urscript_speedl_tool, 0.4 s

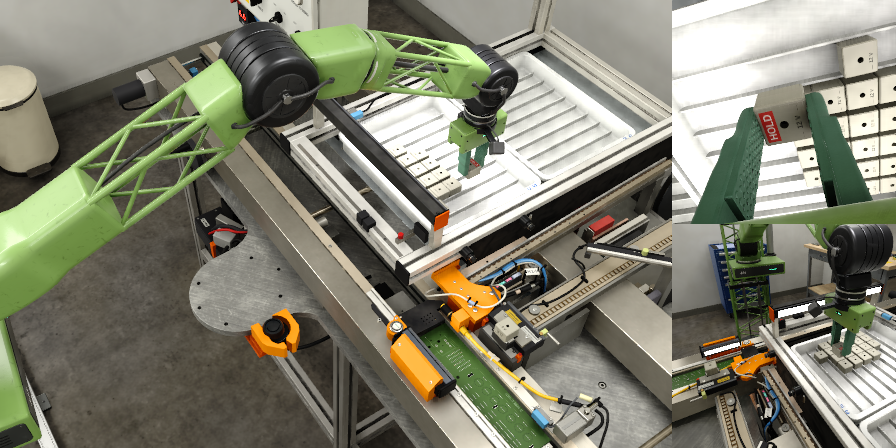R 280 1133 1168, 1 100 0, -83 1 -56, 32. Base. Camera 1380, 0 74 67, 100 0 0

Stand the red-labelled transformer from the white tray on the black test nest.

speedl(in_tool([0.000, 0.001, -0.003, 0.00, 0.00, 0.00]), a=5)
rq_move(201)
set_base([0.000, 0.000, 0.000])
